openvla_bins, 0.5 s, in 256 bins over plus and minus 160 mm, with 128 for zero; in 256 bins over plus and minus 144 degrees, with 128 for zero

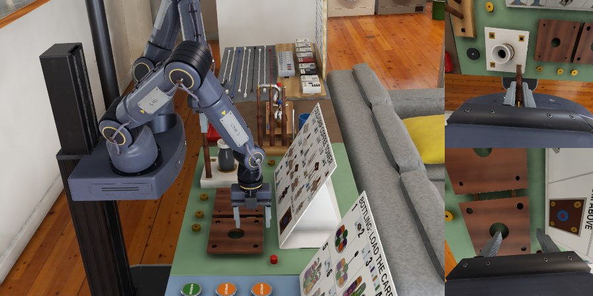R 87 214 1466, 7 88 46, 99 -3 -10, 75. L -59 -68 1685, 7 88 46, -10 47 -88, 12. Base. Camera 933, -7 -88 -46

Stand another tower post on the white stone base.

128 128 128 128 128 128 173 128 121 124 128 128 128 63 128 128 128
